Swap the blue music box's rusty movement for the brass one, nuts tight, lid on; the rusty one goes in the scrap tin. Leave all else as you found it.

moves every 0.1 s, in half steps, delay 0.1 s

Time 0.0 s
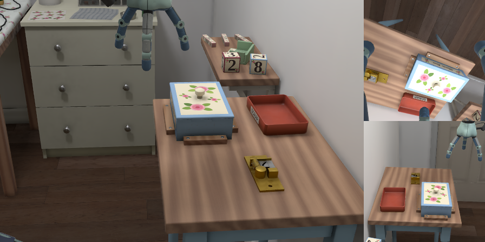C528 R485582478499600501503499600142t500418647i571541647m429541647e404499455

hold
B503502500
B510508500
B518515500
B527522500
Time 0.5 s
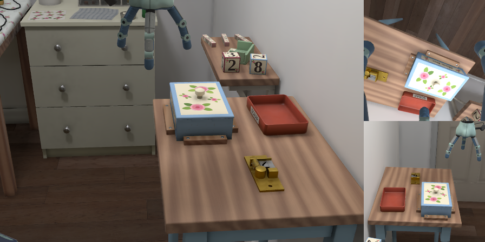C528 R489581481500600501503499600142t500418647i571541647m429541647e408499458

B534528500
B538531500
B540532500
B539531500
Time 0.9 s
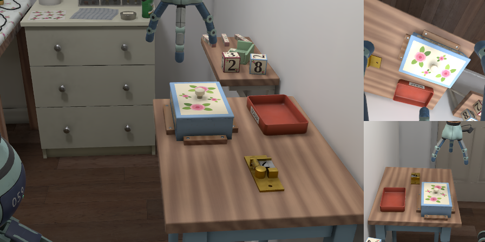C528 R506582494499600501503499600142t500418647i571541647m429541647e424499470

B536529500
B530525500
B524519500
B514512500
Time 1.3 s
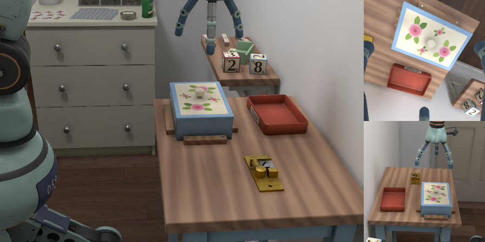C528 R520582505499600500503500600142t500418647i571541647m429541647e439499481

hold
hold
hold
hold
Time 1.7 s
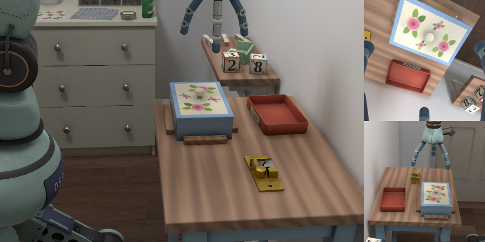C528 R520582505499600501503499600142t500418647i571541647m429541647e440499482

hold
hold
hold
hold
R498504499500514500500t500507500i494497500m506497500
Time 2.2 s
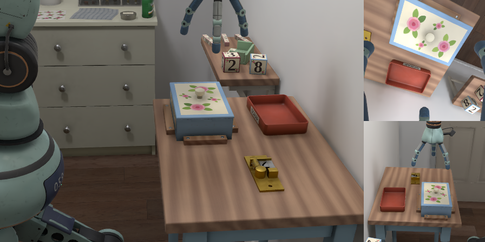C528 R521582505499600501503499600142t500418647i571541647m429541647e440499482

R496510499500532500500t500512500i490494500m510494500
R493516500500548500500t500511500i490494500m510494500
R492518501500560500500t500509499i491495499m509495499
R492520501500566500500t500506500i491495500m509495500
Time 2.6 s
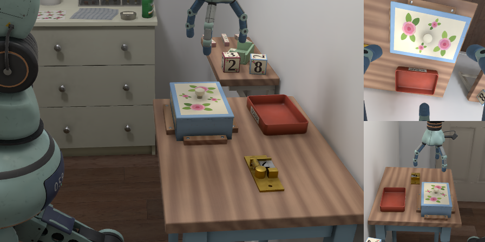C528 R519585505499600501537500593122t500431647i559534647m441534647e439499482

R493520500500568500500t500505500i490495500m510495500
R491522499500570500500t500505500i490494500m510494500
R491522499500570500500t500507500i490494500m510494500
R490522500500570500500t500508500i490494500m510494500
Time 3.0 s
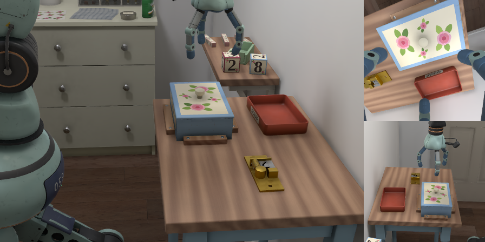C528 R518590505499600500578500562099t500438647i548528647m452528647e439499482

R490520500500568500500t500508500i490494500m510494500
R491522499500570500500t500508500i490494500m510494500
R493520500500568497500t500508500i490494500m510494500
R491522499500570500500t500509500i489494500m511494500
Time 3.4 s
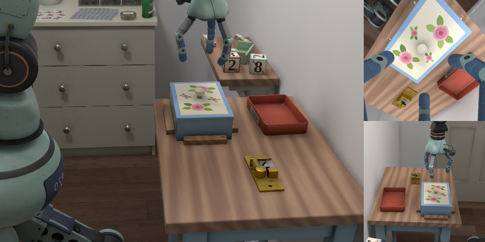C528 R516594505500600500599500515075t500448647i537521647m463521647e439499482

R490520500500568500500t500510500i489494500m511494500
R490522500500570500500t500512500i495497500m505497500
R491522499501568498500t500512500i495497500m505497500
R493520500500564500500t500512500
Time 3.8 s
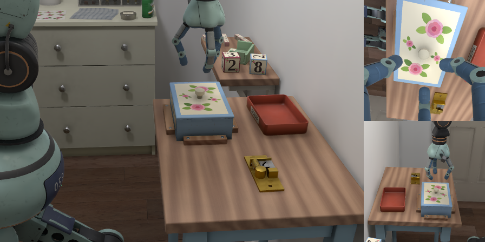C528 R514599505500600500593500464053t500461647i528516647m472516647e439499482

R493518500500562500500t500503499i494497498m506497498
R494514501500548500500t500514496i481489492m519489492
R496510499500532500500t500505499i494496498m506497498
R497506500500516500500t500515496i486491494m514492494
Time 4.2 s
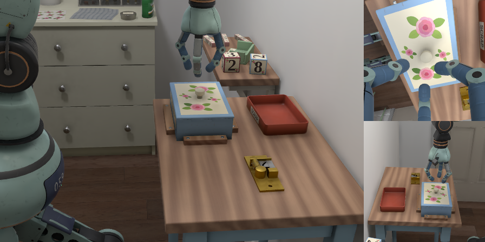C528 R512602505499600500574500433025t500474644i515509643m485509643e439499482

Rt500497502i510506504m490506504
hold
Rt500493503
R500502500
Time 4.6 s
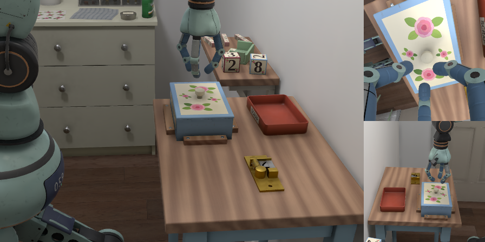C528 R512602505499600500572500431039t500471646i523513646m477514646e439499482

R503518502
R507536505
R507544505
R505542503500500497500t500506500i495497500m505497500
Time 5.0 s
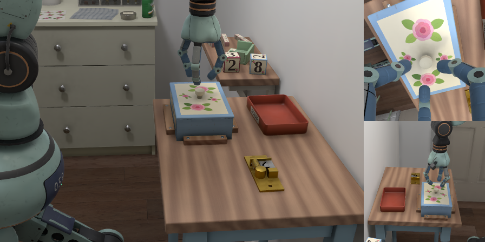C528 R513609506499600500573500431042t500471647i525514646m475515646e443500483

R502538501t500512500i490494500m510494500
R499532502t500513500i490494500m510494500
R500518500t500511500i490494500m510494500
R500506500t500509496i489494495m511494495
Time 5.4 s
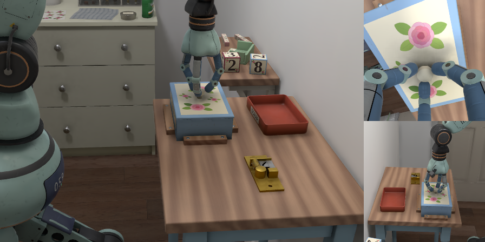C528 R513615506500600500572499431020t500483647i516509647m484509647e446501484

Rt500517490i478487485m523487485
Rt500526482i467481472m533481472
R500496500t500527482i466481471m534481471
R500480493t500528481i466481470m534481470
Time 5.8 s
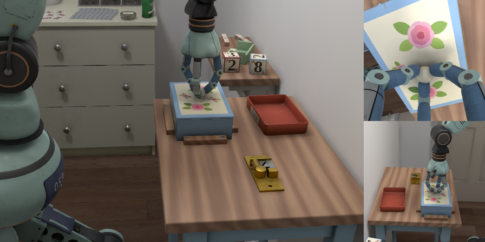C528 R513616506501600500572499431016t500485646i514508646m485508646e446501484

R501464478m534481470
R499466446
R499478414t500528480i464479467m536480467
R499490397
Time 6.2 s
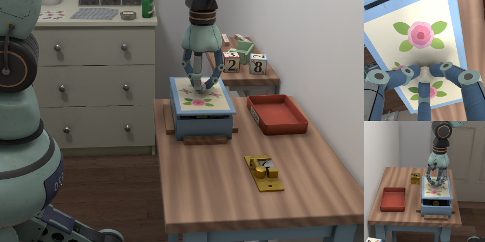C528 R513609495501600500573500431016t500485645i514508646m486508646e441499481

R499496397499500502500m536480468
R500498395t500528481
R500500392
R499500394
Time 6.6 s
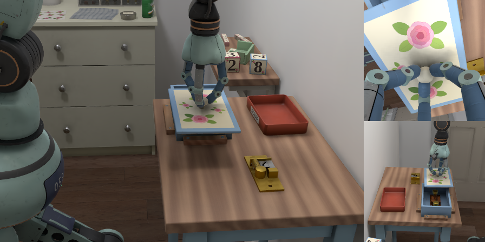C528 R513609472500600501573500431016t500485645i514508646m486508646e440499478

R499502397
R501510398
R500524402
R499552431
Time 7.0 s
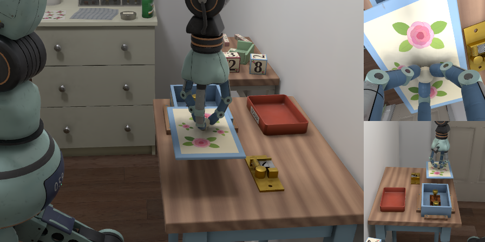C528 R513611450500600501573500431016t500485645i514508646m486508646e445501474

R499572463
R500568486
R501548496
R500522500
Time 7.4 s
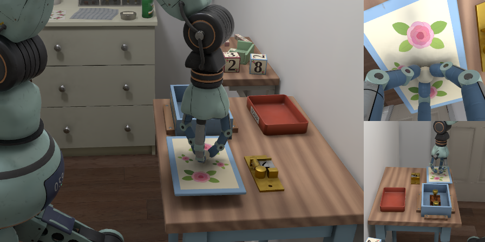C528 R513625445500600500572500431016t500486645i514508646m486508646e453505470

hold
hold
hold
R500500500
R500504500
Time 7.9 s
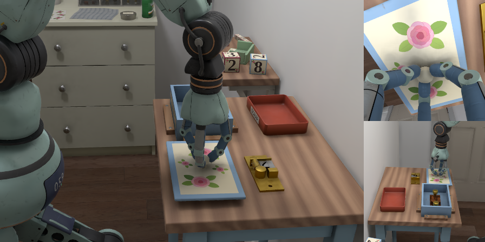C528 R513626445500600500572500431016t500486645i514508646m486508646e453505470

R500506500
R500506500
R500506500
R499508502
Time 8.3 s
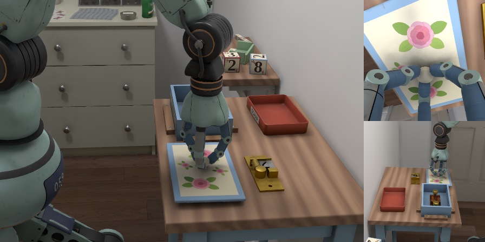C528 R513627445500600500572500431016t500486645i514508646m486508646e454506470

R499508502
R500508500t500527482i464479466m536480467
R500508500
R500500500
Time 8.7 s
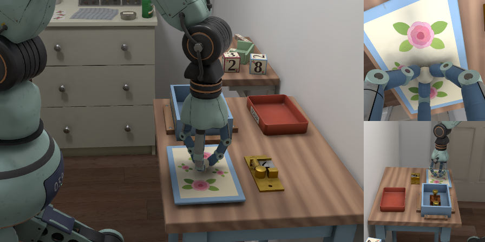C528 R513628445501600500572499431016t500485645i514508645m486508645e455506469

hold
R500500500
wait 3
Rt500522487i471484477m529485478
Rt500508496i489494494m511494494
Rt500499500i501500500m499500500
Rt500497500i502501500m498501500
Rt500495500i504502500m496502500
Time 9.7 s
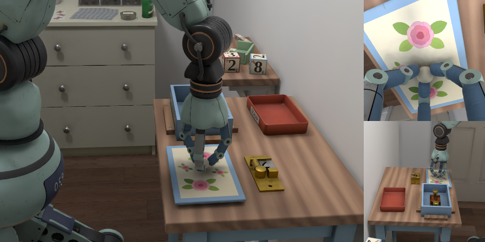C528 R513628445501600500572499431021t500483645i517509646m484509646e454506470

Rt500493500i505503500m495503500
Rt500494501i505504501m495504501
Ri503502501m497502501
hold
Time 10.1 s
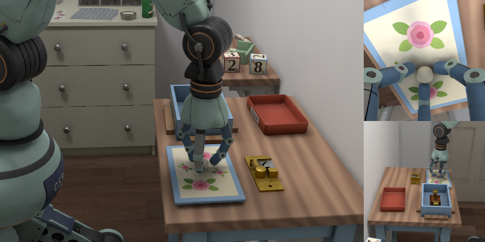C528 R513628445500600500572500431033t500476646i522512647m479512647e455506469

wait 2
R500498500
R500494500
R500478500
R500460503502502501500
R500444524502516501500
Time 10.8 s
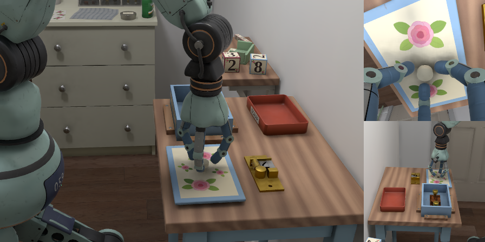C528 R513626445500600500572500431033t500476646i522512647m479512647e453505470

R499440550499534502500
R498458577499552502500
R498482594500564500500
R500496598501566498500
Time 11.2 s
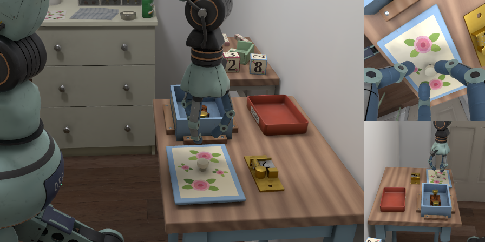C528 R513615458499600499549500413033t500476646i522512647m479512647e445501476

R500498600503568500500
R500500598503568500500
R499500599501568498500
R500500600501568498500
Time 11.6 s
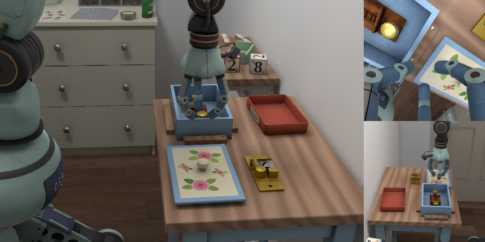C528 R513614479500600500500500400033t500476646i522512647m479512647e443500480

R499500599503568500500
R500502598503568500500
R499502599503568500500
R499502592503564500500
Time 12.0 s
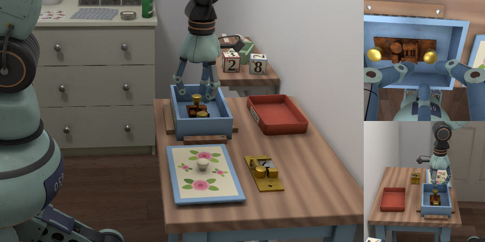C528 R512614501500600500452500412033t500476646i522512647m479512647e445501483

R499504588503560500500
R500510566501546498500
R500514539501528498500
R500510517503514500500
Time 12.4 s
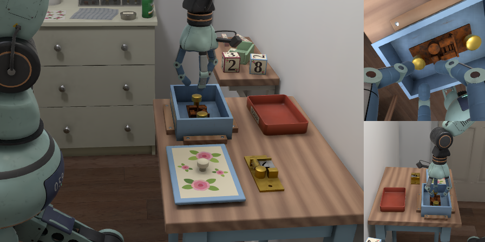C528 R512616517500600500423500437033t500476646i522512647m479512647e448503487

hold
hold
hold
R501514498
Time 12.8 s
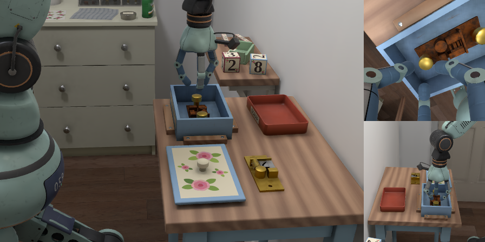C528 R512617519500600501420501440033t500476646i522512647m479512647e449503488

R500526497499500502500
R500530497
R501528498t500504500i495498500m504497500
R500524500
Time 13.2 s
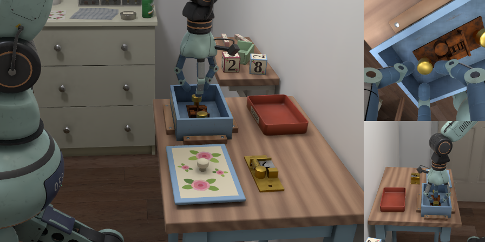C528 R512622518500600500420500440033t500476646i522512647m479512647e452505489

R500522500t500504500i495497500m505497500
R500512500t500504500i495497500m505498500
Rt500504501i500499500m504498500
Rt500504501m501500500
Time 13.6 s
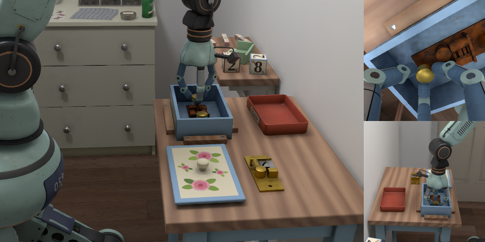C528 R512625518500600500420500440023t500481646i517510647m483509647e454505490

R500502500t500508496i487493493m512493493
R500502500500492500500t500515491i477487487m521488487
R500502500500454500500
R500500500500414500500t500515492i478488487m521489487
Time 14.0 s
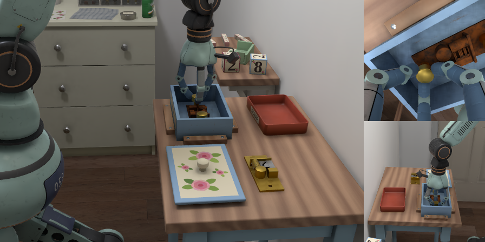C528 R512626518500600500425500434020t500483646i516509646m484508646e454505490

R500500500500396500500t500518490i476486484m525488484
R500500500500392500500t500521488i473483480m529486480
R500500500500392500500t500523486i470481477m532485477
R500500500500392500500t500524485i469481476m533484475
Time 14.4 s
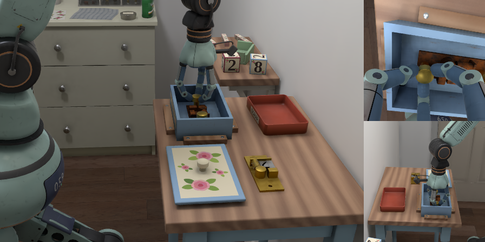C528 R512626518500600500482500402019t500483646i515510646m484507646e454505490

R500498500500392500500
R502498501500392500500
R502498501500390500500
R500498500500390500500t500518490i476484483m526488483
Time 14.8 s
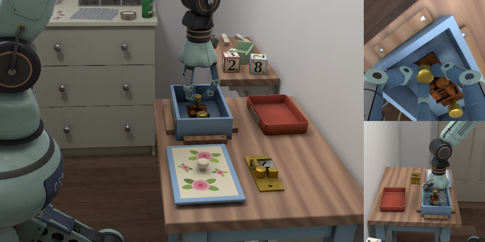C528 R512626518500600500567500426019t500483645i515510646m484507646e454505490

R500498500500390500500t500506497i491494496m510495496
R500498500499398502500t500499500i501500500m499500500
R499500502499436502500t500497500i503501500m498502500
R499500502500484500500t500496500i504502500m497503500
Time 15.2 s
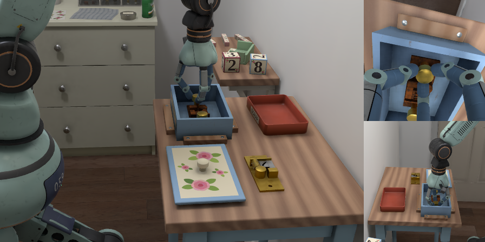C528 R512625518500600500600500493022t500481646i516511646m482508647e454505490

R500500500500542500500i503501500
R500500500500586500500t500499500
R500502500500606500500t500499500i501501500m498501500
R500500500501608498500t500499501i502500500m499502500
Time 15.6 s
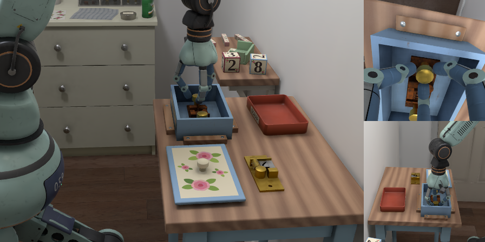C528 R512625518500600500590500456028t500478646i519512646m480510647e454505490

R500500500501610498500t500498501
R500500500500610500500t500498501
R500500500500610500500
R500500500501612498500t500499500
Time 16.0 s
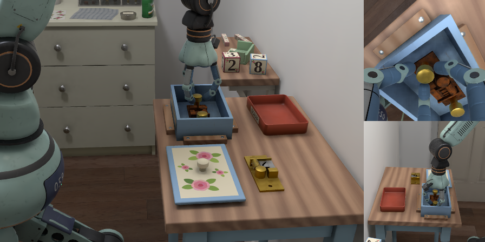C528 R512625518500600500529500404032t500477647i521512646m479512647e454505490

R498500499501610498500
R500500500500610500500t500505500i496498500m504498500
R500500500500610500500t500505500
R500500500501602498500t500505500m504498500
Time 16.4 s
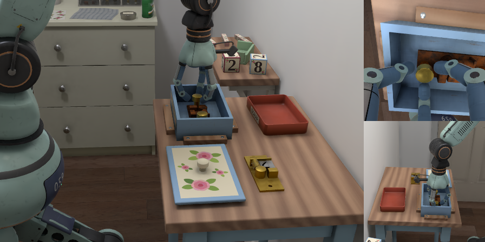C528 R512625518500600500458500409031t500477647i520512646m480512647e454505490

R500500500501566498500t500505500i496498500m504497500
R500500500500524500500t500501499i499499499m501499499
Rt500510495i487493493m512493493
Rt500518490i477487486m522487486
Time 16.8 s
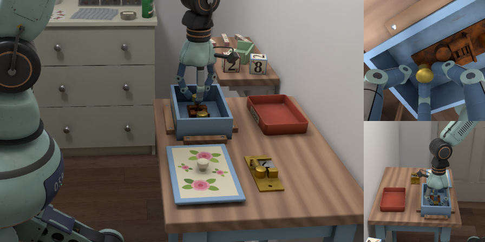C528 R512625518500600500420500440023t500481647i518510647m484509647e454505490

R500500500500492500500t500524487i472484481m527484481
R500500500500454500500t500522488i473485482m525485483
R500498500500412500500i475485483m524486484
R500498500499392502500i474485482m525486483
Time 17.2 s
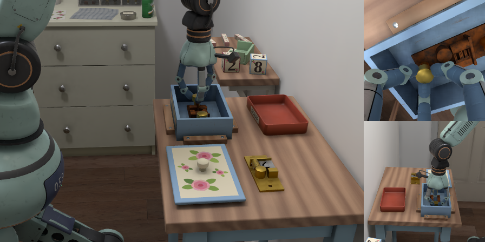C528 R512626518500600500436500423019t500483646i516509645m486508645e454505490

R500498500499392502500t500522488i473484481m526485482
R500498500500390500500
R500498500500390500500
R500498500500390500500
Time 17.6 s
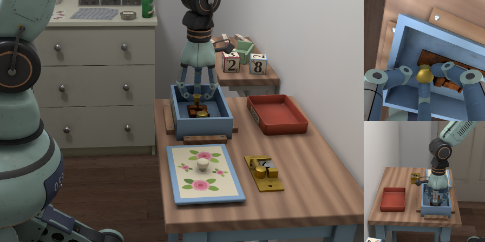C528 R512626518500600500512500401019t500483646i515510645m486509645e454505490

R500498500500390500500
R500498500500390500500t500521488i474483482m525485482
R499498502499392502500t500516492i480487488m520488488
R499498502497390500500t500506498i493495497m507496497
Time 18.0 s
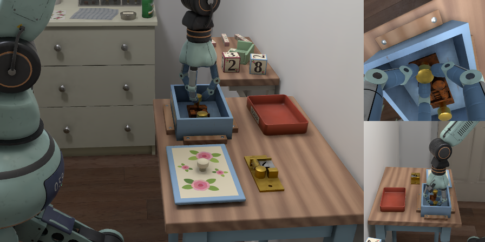C528 R512626518500600500581500442019t500483646i515510646m486509645e454505490

R500498500500398500500t500499500i501501500m499501500
R500500500500436500500t500497500i503502500m498502500
R500500500500484500500t500496499i503502499m497502499
R500500500500542500500i502501500
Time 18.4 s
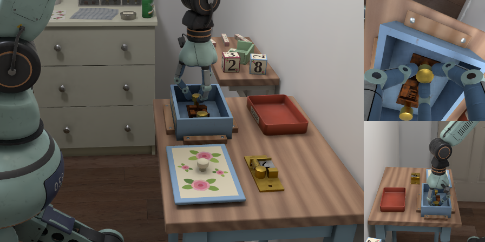C528 R512625518500600500600500496024t500480646i517512646m483510646e454505490

R500500500500586500500i501500500
R500500500500604500500t500498501i501500501m498501501
R500500500500608500500i502500501m498501501
R500500500501612498500t500498501m498501501
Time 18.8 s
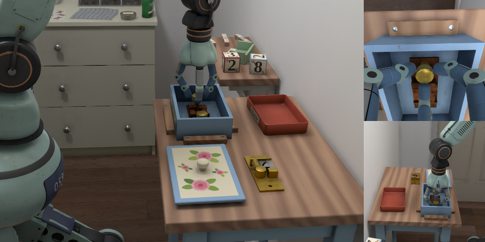C528 R512625518500600500579500438029t500477646i519512646m481511646e454505490

R500502500501610498500
R500500500500608500500
R500500500500608500500
R500500500501610498500
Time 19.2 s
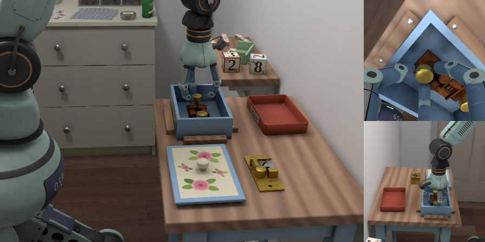C528 R512625518500600500508500400032t500476646i520512647m480512646e454505490

R500500500501608498500t500505500i496497500m503498500
R500500500500610500500
R500500500500602500500t500505500i496497500m504498500
R500500500501564498500t500504500i496498500m504498500
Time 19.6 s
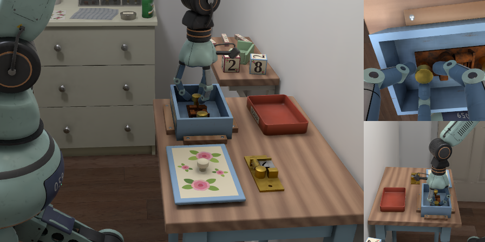C528 R512625518500600500433500425025t500480647i518510647m482511646e454505490

R500500500500524500500t500501500i499500500m500499500
R500500500500504500500t500509496i488494494m510494495
Rt500517491i478488486m520488487
Rt500522488i473485481m525485482
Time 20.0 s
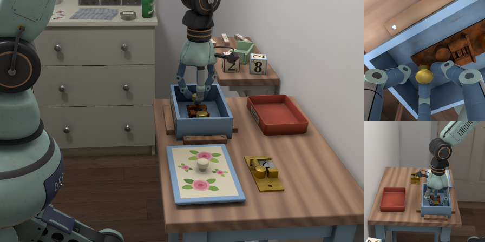C528 R512626518500600500420500440021t500482646i516509646m484510646e454505490

R500500500500492500500t500520489m524485484
R500498500500454500500t500518490i477488485m521487486
R498498499500414500500t500517492i479488487m520488488
R498498499499396502500t500516492i480489488m519489489
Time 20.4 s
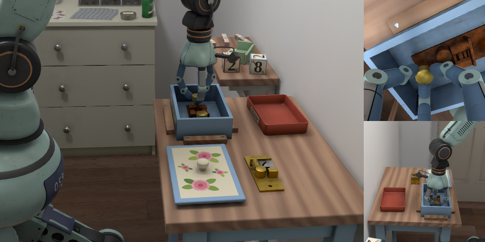C528 R512626518500600500436500423019t500482646i515508646m484509645e454505490

R500498500499390502500t500515492i481489488m518489489
R500498500500390500500t500515493i481490489m518490490
R500498500500390500500t500514493i482489489
R500498500500388500500i482490489m517490490
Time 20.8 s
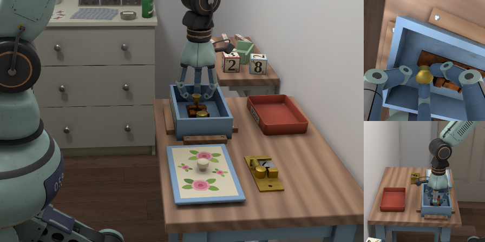C528 R512626518500600500502500400020t500482646i515509646m484509645e454505490

R500498500500390500500
R500498500500392500500i483490490
R500498500497390500500t500510495i487492493m513493493
R501498498497390500500t500504499i495497498m505497498
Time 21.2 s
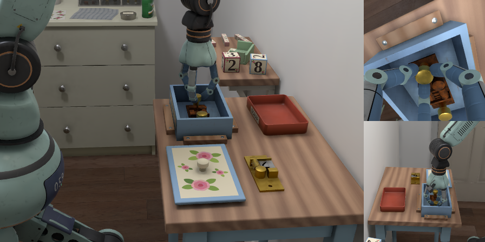C528 R512626518500600500581500442020t500482646i515509646m484509646e454505490

R500500500500398500500t500499500i501501500m499501500
R500500500500436500500t500497500i503502500m497502500
R500500500500484500500t500496500i503502500m497502500
R502500501500542500500
